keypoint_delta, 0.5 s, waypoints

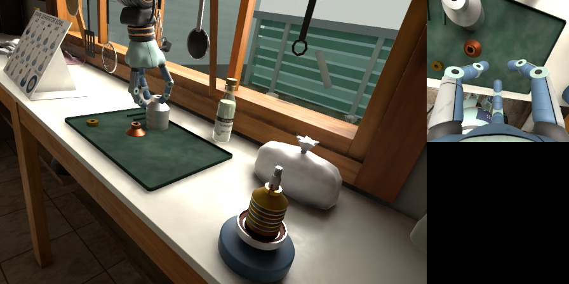R -133 213 682, 15 98 15, 54 4 -84, 39, tips 0 -27 147, 24 13 147, -24 13 146. Base. Camera 351, 7 41 91, 99 -16 0

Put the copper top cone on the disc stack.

R471560578464509471461504459t500500500i500500500m500500500 B500500500
